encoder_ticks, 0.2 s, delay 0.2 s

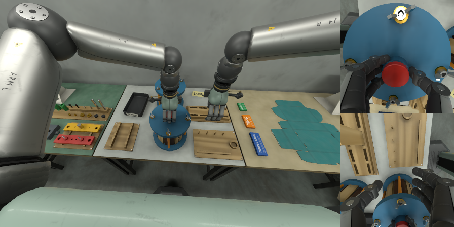R joints 129 30 -128 112 -64 25 -14, 502 -177 247, 0 -1 -100, -100 0 0, 59, tips 0 -39 145, 23 38 146, 0 38 147, -23 38 146. L joints 113 12 -113 99 -69 19 -4, 502 26 202, -1 0 -100, 100 0 -1, 45, tips 0 29 144, 23 -23 146, 0 -34 147, -23 -23 146. Torso joints 767. Base. Camera 133 3 680, 62 3 -78, 5 -100 0
3514,2390,596,3318,1322,2329,1889,59,0,-39,145,23,38,146,0,38,147,-23,38,146,3331,2187,765,3180,1262,2266,2003,45,0,29,144,23,-23,146,0,-34,147,-23,-23,146,767,0,0,2048

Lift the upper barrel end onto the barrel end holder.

3513,2390,596,3319,1323,2328,1890,60,0,-40,145,23,38,146,0,38,147,-23,38,146,3341,2190,772,3183,1255,2275,2003,31,0,-3,131,23,-8,141,0,-7,140,-23,-7,141,767,0,0,2048
